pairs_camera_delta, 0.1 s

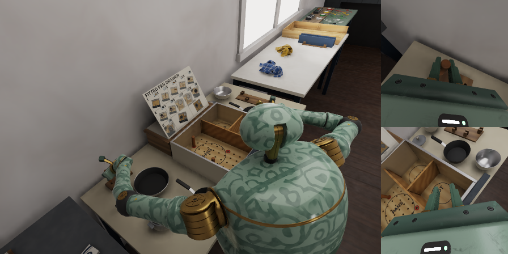R 404 -49 1311, -8 9 99, 98 -18 9, 26. L -452 246 1249, -65 34 68, 40 -60 69, 19. Base. Camera 1768, -8 -77 -63

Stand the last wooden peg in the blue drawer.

R: position x=+0 y=+0 z=+0 | L: position x=+9 y=-14 z=-7 rotation rx=+0.1 ry=+1.0 rz=+0.8 grip=-19 | base forward=+0 left=+0 turn_left=+0.0
